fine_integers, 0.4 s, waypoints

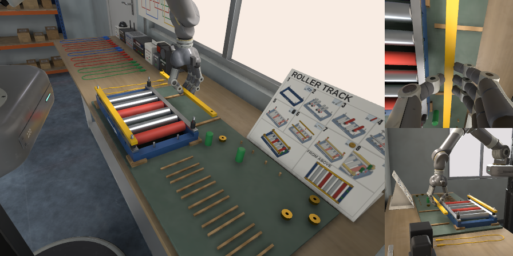R 548 453 940, 6 3 -100, 94 34 7, 14, tips 0 -20 175, 30 17 178, 0 17 178, -30 18 178. Base. Camera 341 -391 1363, 24 78 -58, 97 -24 8
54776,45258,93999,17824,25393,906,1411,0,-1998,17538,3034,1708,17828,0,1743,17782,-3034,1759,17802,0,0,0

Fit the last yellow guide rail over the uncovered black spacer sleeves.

48104,42860,96297,17818,25374,994,21,0,252,16585,3034,520,17378,0,718,17405,-3034,653,17422,20,-2,3
